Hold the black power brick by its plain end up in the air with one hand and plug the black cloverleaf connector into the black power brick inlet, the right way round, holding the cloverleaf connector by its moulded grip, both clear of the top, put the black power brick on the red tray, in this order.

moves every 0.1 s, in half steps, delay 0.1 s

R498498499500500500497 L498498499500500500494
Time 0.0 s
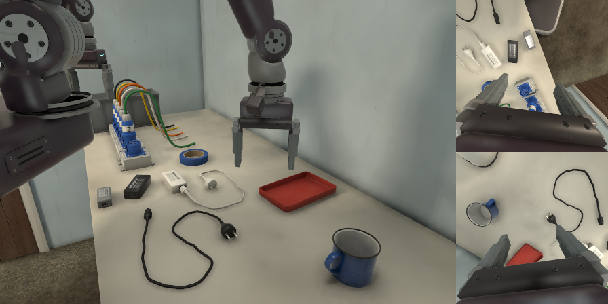C523 R517564383500600500401500514094e477449376 L402544462500600500401500514094e368442420

R492500506499500502500 L503504492
R480504516499500504497 L510514482499496502494
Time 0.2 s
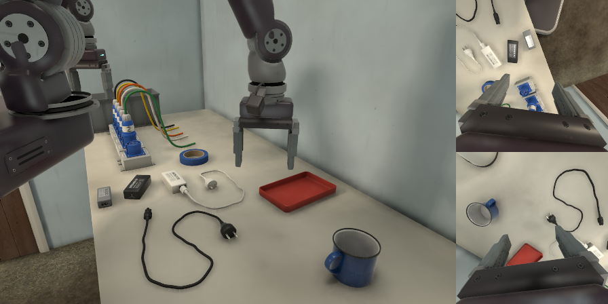C523 R517564384499600500401499514091e477449376 L402544462500600500401500514088e368442420

R463514536497500509500 L523532468497494501500
R445522558495500515497 L539548454497492503494
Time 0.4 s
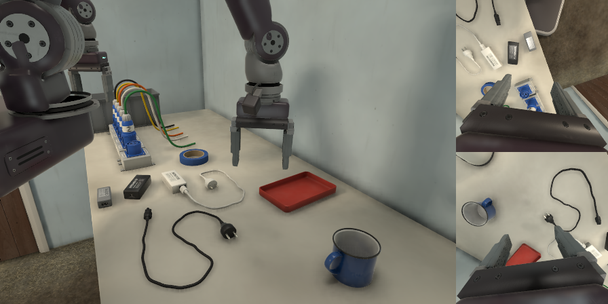C523 R514565386497600499401497514088e477449377 L404546459499600500401499512082e369443420

R435526569494500517500 L548560444497490503500
R432528572492498516497 L549564442497488503494
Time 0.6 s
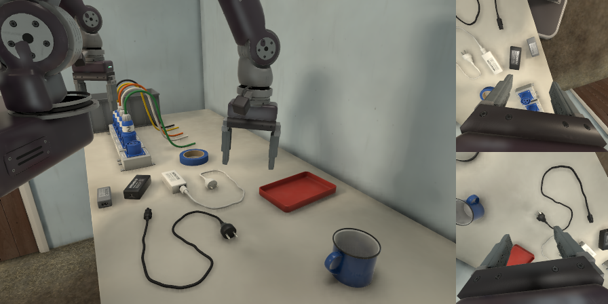C523 R507568393491600496401492515085e477451382 L409552454498600498400498509076e374446420

R430530572491496516500 L549568442499488502500
R432530572489496513497 L549568442499490502494
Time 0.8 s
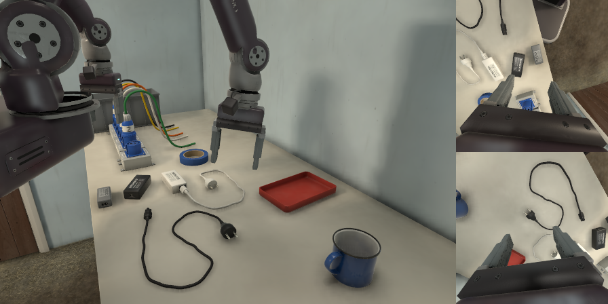C523 R500571401485599492402486514082e477453389 L415560447496600497400496504070e380450419

R432532572491496509500 L547570442499490502500
R434534571491494508497 L546570444500488500494
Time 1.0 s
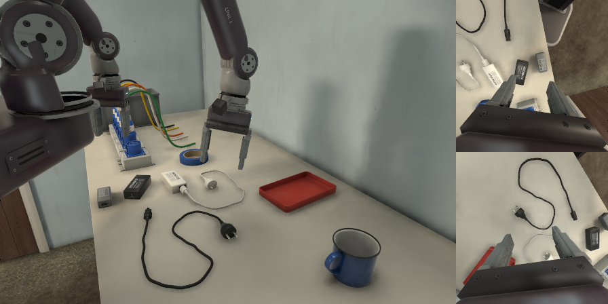C523 R493575409481597487402483513079e476457397 L420568441494600497400494500064e386455418

R434536571490494505500 L546572446503488499500
R434536571491494503497 L547574446503488497494
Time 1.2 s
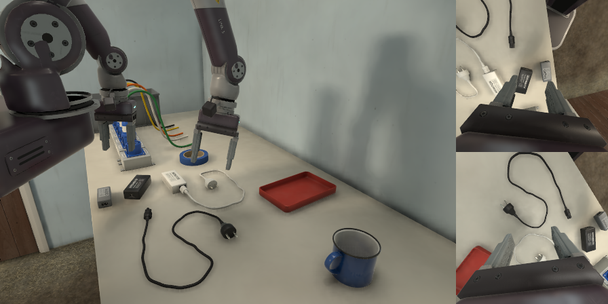C523 R486579417479596482402481511076e474460404 L426576435494600497400494495058e392462416

R434540571491494501500 L547576446502488494500
R437540570492494499500 L545574447502490494496
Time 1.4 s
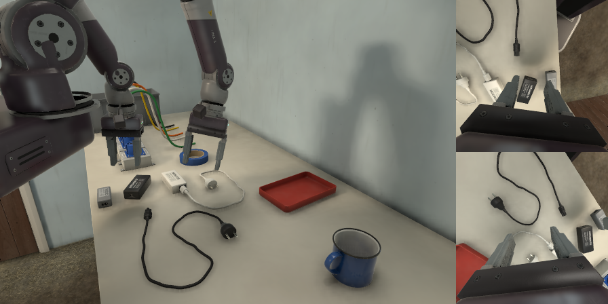C523 R479584425479595477402481510073e471465413 L431585429494600498401494491052e398468413

R439540568495496496500 L544574449504490495500
R442540567497498495500 L544574451504488493500
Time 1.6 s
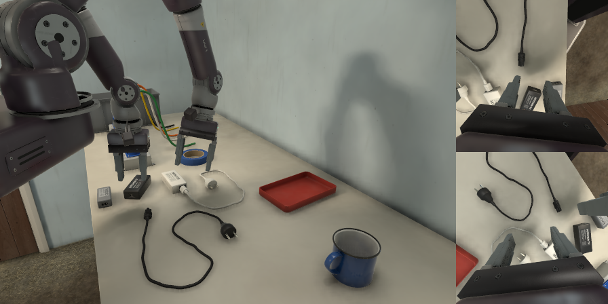C523 R472588433481594473402482509073e467470420 L436593424495600498401495487048e402476410

R453534554499498496500 L536560461503490492500
R467522537499498496500 L523540474501494492500
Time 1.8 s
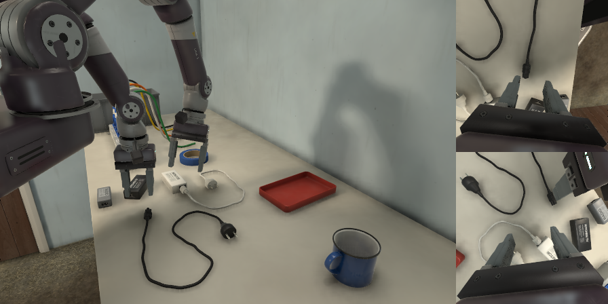C523 R467593440483594471402484508073e462475427 L441601419497600500402497482048e406484407

R480512523 L513520485500496494500
R491504509 L504508493
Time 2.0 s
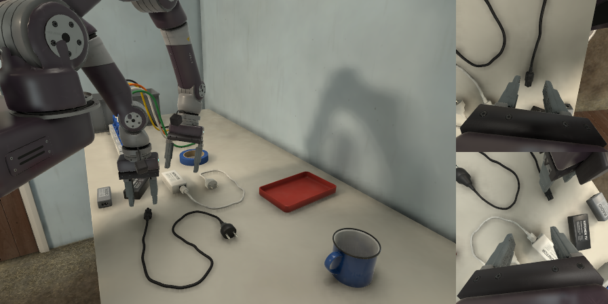C523 R464595443485594470401486507073e459479430 L443605417499600500402499480048e408488405

hold
hold
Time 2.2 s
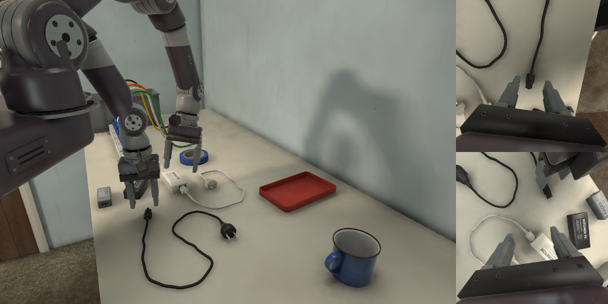C523 R463595444485594471401486507073e458479431 L444606416500600500402500480048e408489404

hold
hold
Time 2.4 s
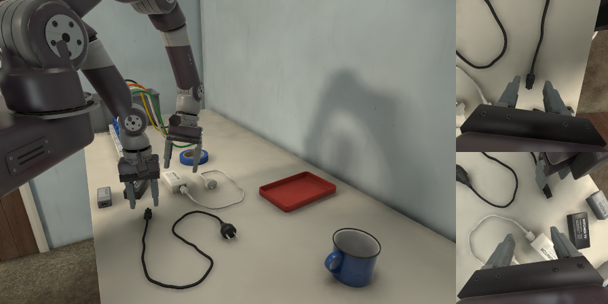C523 R463595444484594471401486507073e458479431 L444606416500600500402500480048e408490404

hold
R496498499
R495496496 L497496497
hold
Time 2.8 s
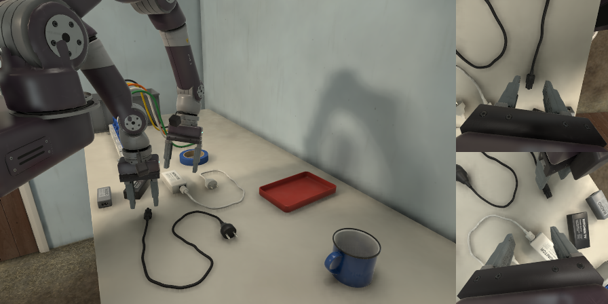C523 R463595444484594471401486507073e458479431 L444606416500600500402500480048e408489404

hold
hold
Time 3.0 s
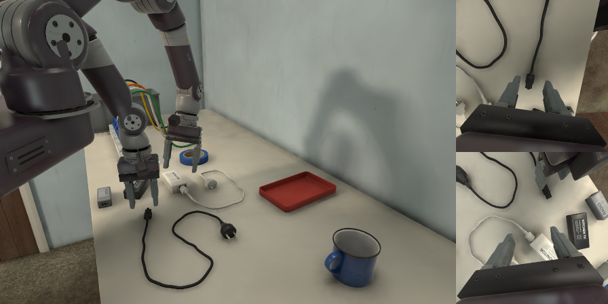C523 R463595444484594471401486507073e458479431 L443606416500600500402500480048e408489404

L499512502
L499526502502500501491
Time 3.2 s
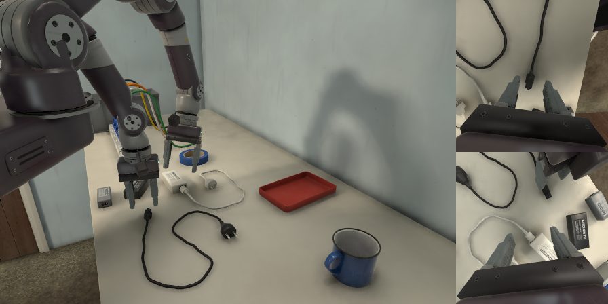C523 R463595444484594471401486507073e458479431 L443606416500600500402500480048e408489404

L499538502502498501500
L501544503
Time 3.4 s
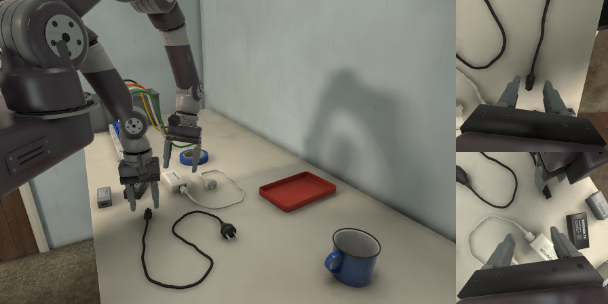C523 R463595444484594471401486507073e458479431 L444609417500600500402500480046e409492404

L499536502
L498518499
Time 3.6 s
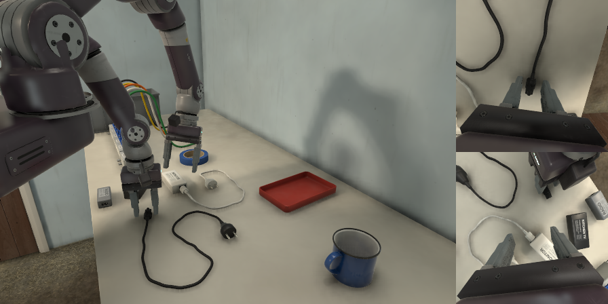C523 R463595444484594471401486507073e458479431 L444614417499600500402499479039e409497405

L498506499
hold
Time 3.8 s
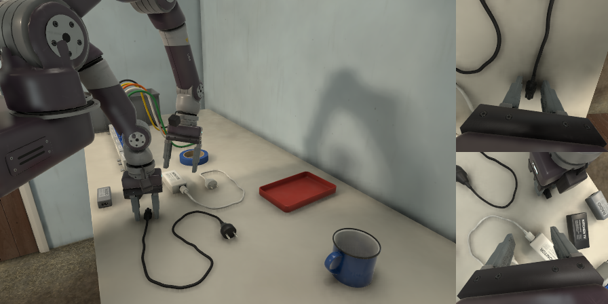C523 R463595444484594471401486507073e458479431 L444616417499600500402500479039e409500405

hold
L498498499500500500461
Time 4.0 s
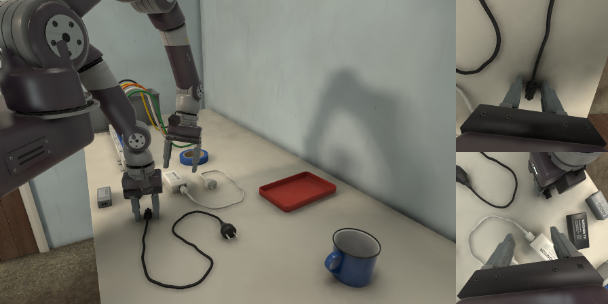C523 R463595444484594471401486507073e458479431 L444617417500600500402500479039e409500405

hold
hold
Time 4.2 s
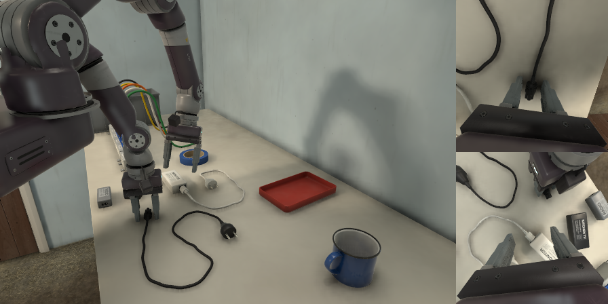C523 R463595444484594471401486507073e458479431 L444617417500600500402500479039e409500405

hold
hold
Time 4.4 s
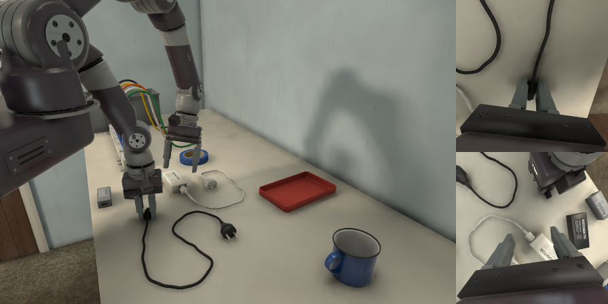C523 R463595444484594471401486507073e458479431 L444617417500600500402500479021e409500405

hold
L499482497
R496498499 L496464499501500498500
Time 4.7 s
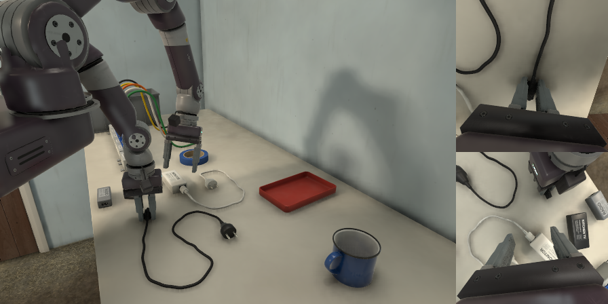C523 R463595444484594471401486507073e458479431 L444616417500600500402500479021e409500405

R485494499498500499500 L486446504501500496500
R473490499496500499500 L472434510502498494500
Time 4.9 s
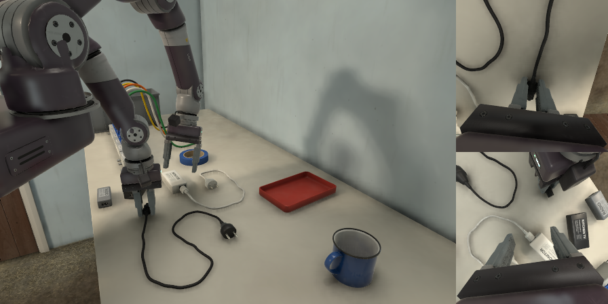C523 R462595444484594471401486507073e458479431 L444612417501600501402501479021e409496405

R451488501492502497500 L449436521503494491500
R434488503491502497500 L429448531504492487500
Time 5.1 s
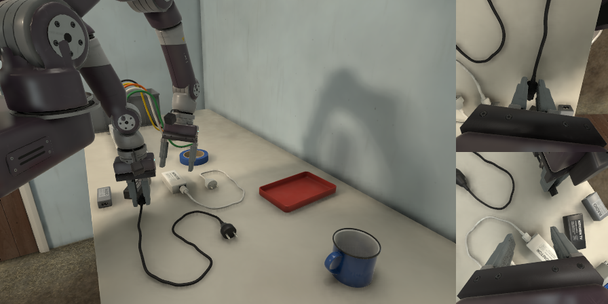C523 R459594444485594469401487508073e456478431 L440604419504600502403505478021e407488406

R425494504489500494500 L417458540508492482500
R423502504490500492500 L413464541511490480500
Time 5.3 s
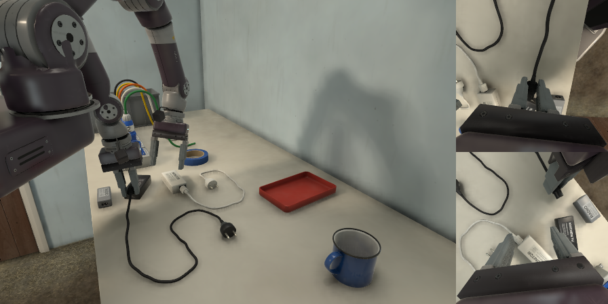C523 R451593445487593465401489509073e451478433 L432599423511599504404511475021e402479409

R423510504492500493500 L408470541513486479500
R427516503494498494500 L407476545515486480500
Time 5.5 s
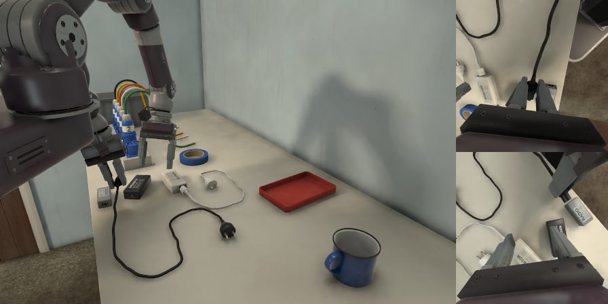C523 R443594445490592462401493509073e444479435 L422595427518598509406520472021e397473412

R429524504494498492500 L409484546518482478500
R435528504496500492500 L415490541515480480500
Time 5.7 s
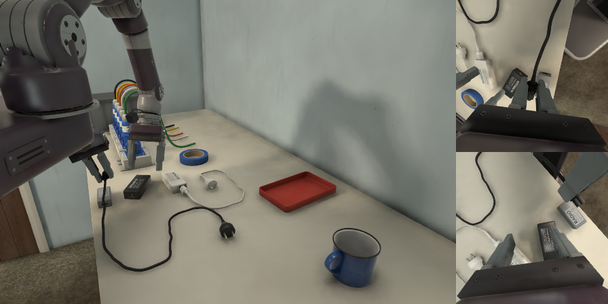C523 R435596446493591459400496508073e437481437 L412593433526595516410530468021e391470416

R453524503499500496500 L436494529511484485500
R472516501501500498500 L461498516507490492500
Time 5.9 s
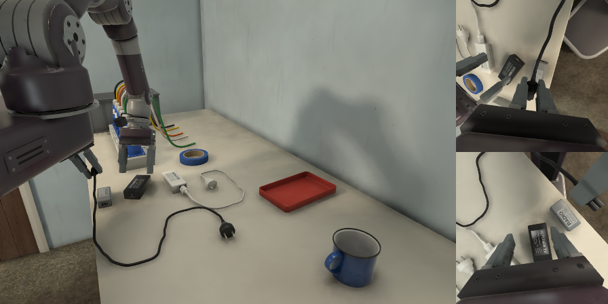C523 R428599446496590458400499508073e431484439 L403592437531592523415538463021e385469421

R487508500 L480498508504494495500
hold
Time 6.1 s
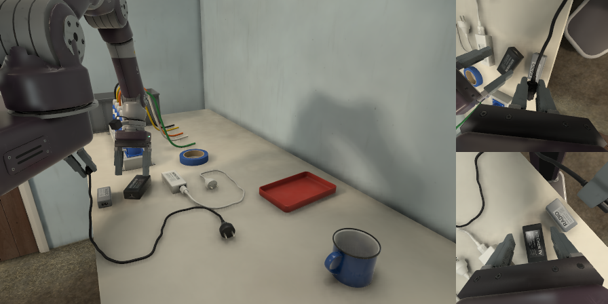C523 R426601446497591458400500508073e429486440 L400592438533591525417541462021e382470423

R498500499
R498498499500500500500 L498500499
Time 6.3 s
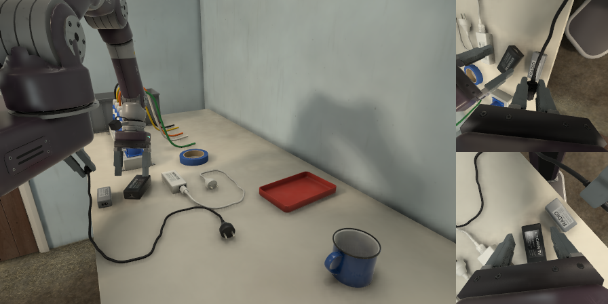C523 R426601447496591458400500508073e428487440 L399592439534590526418542461021e381470424

hold
hold
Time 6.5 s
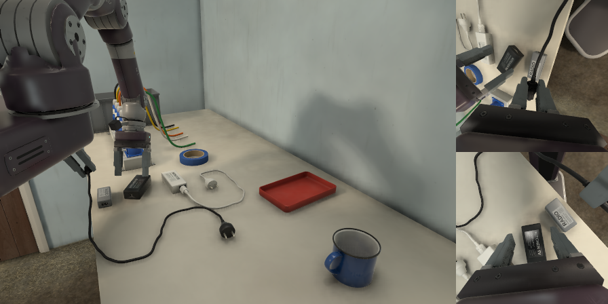C523 R426601447496591458400500508073e428487440 L399592439534590526418542461021e381471424

R500516494500500500493
R501534490500500500490
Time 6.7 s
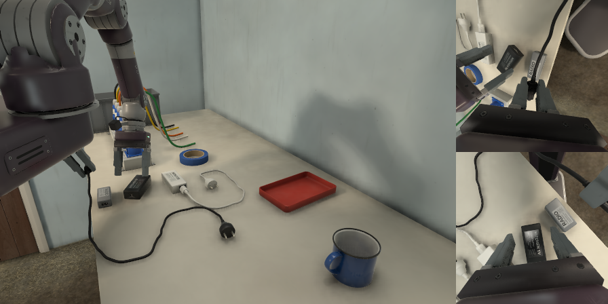C523 R426602447496591458400500508071e428487440 L399592439534590526418542461021e381471424

R500548487 L501498498
R500552487
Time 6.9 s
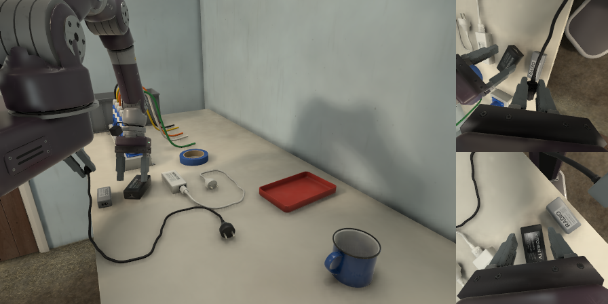C523 R426606446496590457400500508063e428490440 L399592439534590526418542461021e381471424

R499540491
R500522494
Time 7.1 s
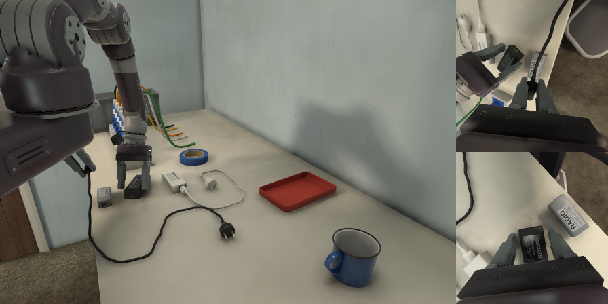C523 R426612444496590457400500508063e428495441 L399592439534590526418542461021e382471424

R499508496
R499502497
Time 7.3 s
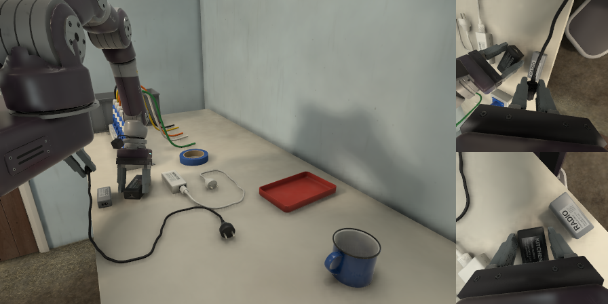C523 R426614444496590457400500508063e428498441 L399592439534590526418542461021e382471424

hold
R498498499500500500460
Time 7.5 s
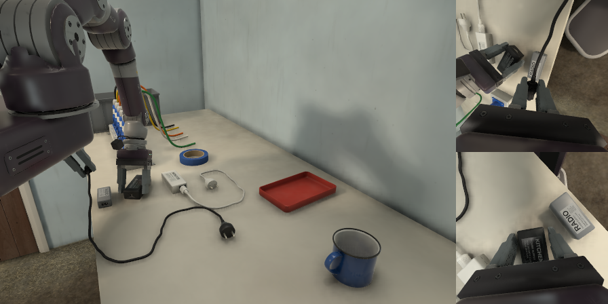C523 R426614444496590458400500508063e428498441 L399592439534590526418542461021e382471424

R498498499500500500460
R501498498501500498460
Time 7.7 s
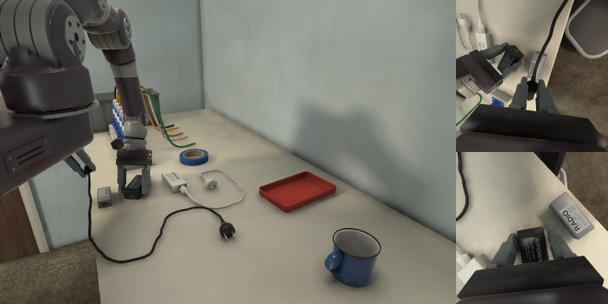C523 R426614444496590457400500508049e428498441 L399592439534590526418542461021e382471424

R501498498501500498490
R499498497502500501490
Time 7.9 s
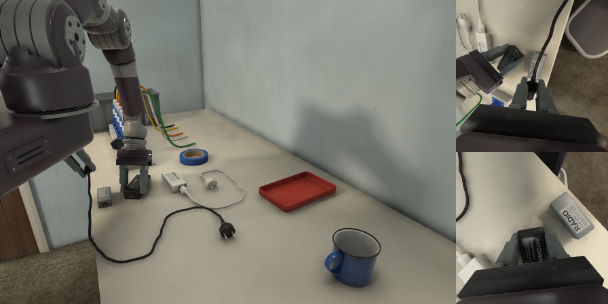C523 R426614444497590457400500508050e428498441 L399592439534590526418542461021e382471424

R499498497502500501490
hold
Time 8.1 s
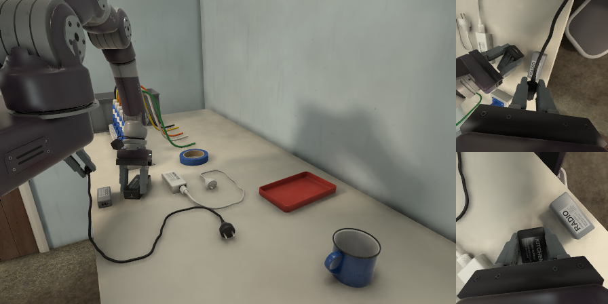C523 R426614444496591458400500508050e428498441 L399592439534590526418542461021e382471424

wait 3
R498482499
R500466500
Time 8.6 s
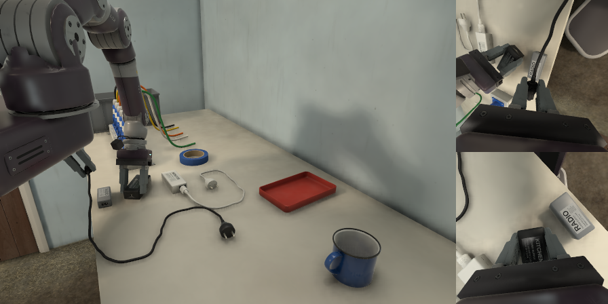C523 R426614444496591458400500508050e428498441 L399592439534590526418542461021e382471424

R502448501502496501500
R505438497503492503500
